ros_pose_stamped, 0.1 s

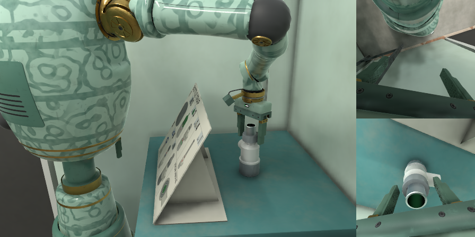R 292 -466 131, -1 0 -100, 43 90 0, 72. L 203 77 -3, 0 -1 -100, 0 100 -1, 110. Base. Camera -561 -718 537, 80 48 -36, 50 -86 -4
right_pose: {position: {x: 0.2920, y: -0.4658, z: 0.1311}, orientation: {x: -0.221, y: -0.975, z: -0.001, w: 0.004}}
right_gripper: {position: 0.0722}
left_pose: {position: {x: 0.2029, y: 0.0771, z: -0.0035}, orientation: {x: 0.001, y: -1.000, z: 0.003, w: 0.000}}
left_gripper: {position: 0.1100}
base: {forward: 0.0000, left: 0.0000, turn_left: 0.000}

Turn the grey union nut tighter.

right_pose: {position: {x: 0.2921, y: -0.4660, z: 0.1339}, orientation: {x: -0.220, y: -0.975, z: -0.001, w: 0.004}}
right_gripper: {position: 0.0322}
left_pose: {position: {x: 0.2028, y: 0.0771, z: -0.0035}, orientation: {x: 0.001, y: -1.000, z: 0.003, w: 0.000}}
base: {forward: 0.0000, left: -0.0001, turn_left: 0.000}
